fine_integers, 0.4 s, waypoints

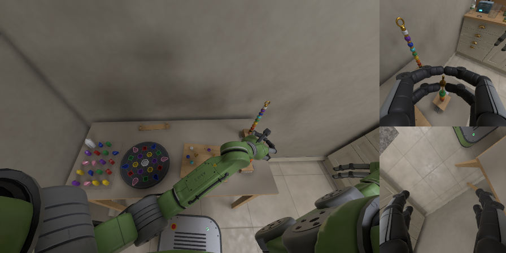R 300 -634 219, 0 0 -100, 51 86 0, 126, tips 18 -74 147, 18 74 147, -18 74 147, -18 -74 147. L 431 -289 264, 51 -67 -53, -80 -60 0, 0, tips 18 8 131, 18 -5 131, -18 -12 131, -18 12 131. Base. Camera 105 1 812, 58 4 -81, 6 -100 0
30007,-63388,21923,-8360,-30270,10,12610,1842,-7384,14667,1842,7367,14673,-1842,7367,14672,-1842,-7366,14673,43071,-28907,26357,21733,-10809,12047,0,1823,798,13064,1842,-524,13084,-1842,-1150,13147,-1842,1219,13137,0,0,0

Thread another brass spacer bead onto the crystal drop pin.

30003,-63380,21922,-8359,-30270,15,12610,1842,-7381,14669,1842,7362,14675,-1842,7362,14675,-1842,-7362,14675,43020,-28898,20626,21726,-10801,12049,0,1822,709,13015,1842,-357,12986,-1842,-777,12979,-1842,840,12967,-7,-3,0
